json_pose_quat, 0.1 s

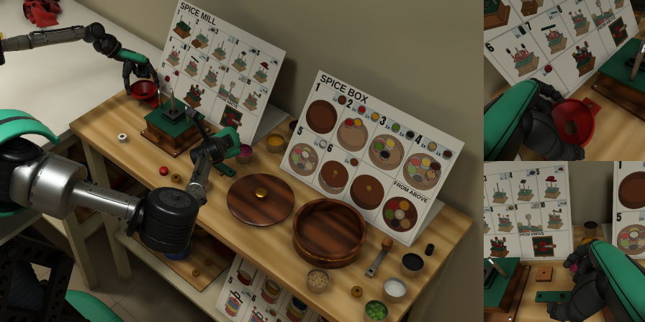R 542 -202 126, 16 66 -73, 97 -24 0, 39, tips 15 10 124, 15 84 125, 6 43 74, -10 40 66, -22 39 59. L 620 179 59, -17 -36 -92, -90 43 0, 51, tips 15 -1 125, 16 -92 126, 6 -43 64, -10 -41 57, -22 -41 52. Base. Camera -254 -1001 1231, 52 45 -72, 66 -75 0
{"right": {"position": [0.542, -0.202, 0.126], "rotation": [0.225, -0.735, -0.572, -0.287], "gripper": 0.039, "thumb": [0.015, 0.010, 0.124], "index": [0.015, 0.084, 0.125], "middle": [0.006, 0.043, 0.074], "ring": [-0.010, 0.040, 0.066], "little": [-0.022, 0.039, 0.059]}, "left": {"position": [0.620, 0.179, 0.059], "rotation": [0.169, 0.524, -0.828, 0.108], "gripper": 0.051, "thumb": [0.015, -0.001, 0.125], "index": [0.016, -0.092, 0.126], "middle": [0.006, -0.043, 0.064], "ring": [-0.010, -0.041, 0.057], "little": [-0.022, -0.041, 0.052]}, "base": [0.000, 0.000, 0.000]}

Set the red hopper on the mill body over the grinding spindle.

{"right": {"position": [0.541, -0.202, 0.126], "thumb": [0.015, 0.009, 0.124], "middle": [0.006, 0.044, 0.073], "little": [-0.021, 0.039, 0.059]}, "left": {"position": [0.620, 0.178, 0.063], "rotation": [0.170, 0.524, -0.828, 0.108], "gripper": 0.036, "thumb": [0.018, -0.045, 0.119], "index": [0.019, -0.050, 0.120], "middle": [0.006, -0.044, 0.063], "ring": [-0.010, -0.042, 0.056], "little": [-0.022, -0.042, 0.051]}}
